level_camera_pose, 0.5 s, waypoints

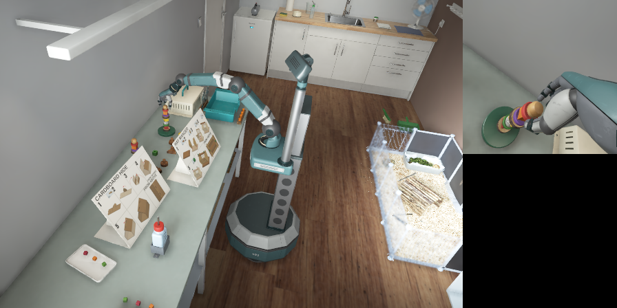R -353 1088 1920, 0 100 -1, -95 0 31, 29, tips 15 17 125, 15 77 125, 7 44 74. Base. Camera 2074, 5 60 80, 100 -8 0
R412772730500600499405500531029t500500500i500500500m500500500 B500500500

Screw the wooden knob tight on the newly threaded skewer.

R413763730500600499405500531033t500497500i500503500
